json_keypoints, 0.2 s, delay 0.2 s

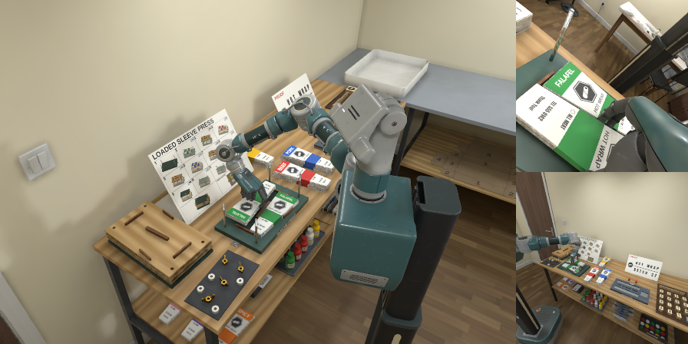R 422 -368 64, 1 0 -100, -94 34 -1, 66, tips 15 6 125, 24 86 125, 6 88 125, -10 43 56, -22 42 51. Base. Camera 128 706 1062, 20 -77 -61, -97 -24 0
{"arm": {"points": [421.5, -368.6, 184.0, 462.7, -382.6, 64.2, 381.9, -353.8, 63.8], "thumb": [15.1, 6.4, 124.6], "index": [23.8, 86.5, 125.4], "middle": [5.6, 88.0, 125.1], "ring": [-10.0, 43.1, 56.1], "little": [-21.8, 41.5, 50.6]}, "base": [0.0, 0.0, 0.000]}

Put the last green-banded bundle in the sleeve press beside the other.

{"arm": {"points": [421.2, -369.3, 174.6, 455.2, -381.0, 54.8, 388.6, -356.6, 54.5], "thumb": [16.0, 31.2, 122.2], "index": [23.4, 75.3, 125.2], "middle": [6.1, 75.1, 123.1], "ring": [-10.2, 42.9, 55.9], "little": [-21.4, 41.5, 50.6]}, "base": [-0.1, -0.2, 0.000]}
